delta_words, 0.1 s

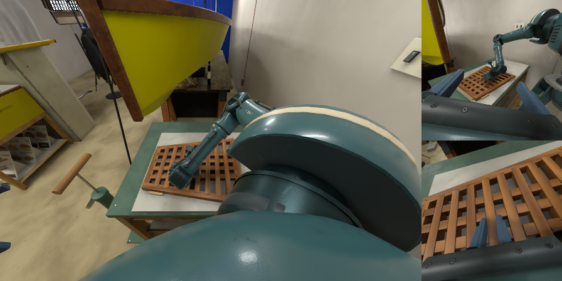R -99 533 405, 0 65 76, 100 0 0, 19. L -391 278 91, 78 7 62, 60 21 -77, 110. Base. Head -53 43. Camera 572, 0 69 73, 100 0 0

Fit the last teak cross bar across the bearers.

R down 1 open 15 L right 0 B500500500
